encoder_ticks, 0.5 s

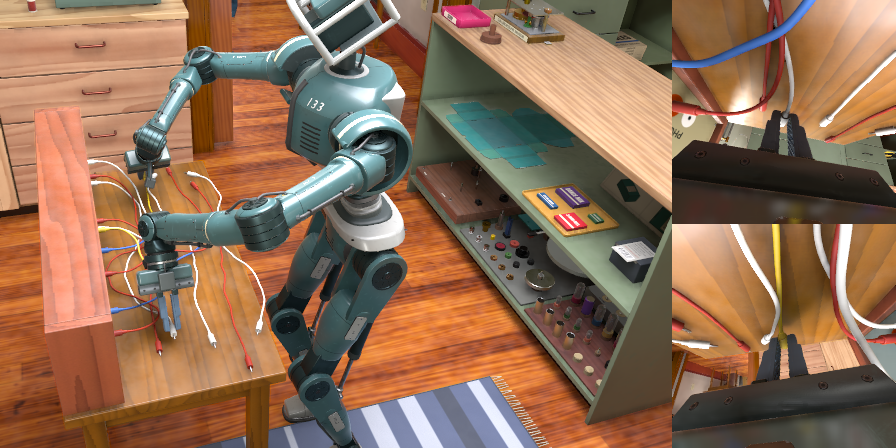R joints 75 46 -97 99 54 -102 140, 464 -329 914, 7 -57 -82, 99 12 0, 12. L joints 87 30 -113 86 -110 95 -30, 493 273 911, 0 58 -82, -100 -1 0, 11. Torso joints 455. Base. Camera 618 1392 1979, -32 -75 -58, -94 35 7
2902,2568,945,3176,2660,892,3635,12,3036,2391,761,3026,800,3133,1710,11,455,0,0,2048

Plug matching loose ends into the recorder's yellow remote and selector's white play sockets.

3015,2666,966,3347,2653,930,3372,0,3121,2375,784,3132,791,3154,1613,0,456,0,0,2048
